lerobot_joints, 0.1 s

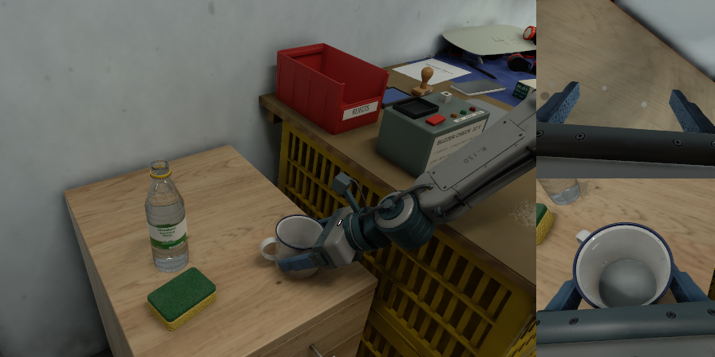R joints -14 30 51 -47 -25 -66, 293 -708 40, 37 -67 -64, -87 -48 0, 91. L joints 31 0 91 0 -95 -151, 711 238 438, 45 0 -89, 44 -87 22, 110. Torso joints 892. Camera 658 -304 569, -47 -66 -58, -83 55 5
{"right_j1.pos": -13.8, "right_j2.pos": 30.2, "right_j3.pos": 51.0, "right_j4.pos": -46.5, "right_j5.pos": -25.4, "right_j6.pos": -65.5, "right_grip.pos": 83, "left_j1.pos": 31.2, "left_j2.pos": -0.2, "left_j3.pos": 90.9, "left_j4.pos": -0.2, "left_j5.pos": -95.4, "left_j6.pos": -150.6, "left_grip.pos": 100, "t1.pos": 891.6}

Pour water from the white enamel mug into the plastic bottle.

{"right_j1.pos": -13.9, "right_j2.pos": 30.2, "right_j3.pos": 50.9, "right_j4.pos": -46.6, "right_j5.pos": -25.3, "right_j6.pos": -65.4, "right_grip.pos": 100, "left_j1.pos": 31.3, "left_j2.pos": -0.2, "left_j3.pos": 90.9, "left_j4.pos": -0.1, "left_j5.pos": -95.5, "left_j6.pos": -150.6, "left_grip.pos": 100, "t1.pos": 891.5}
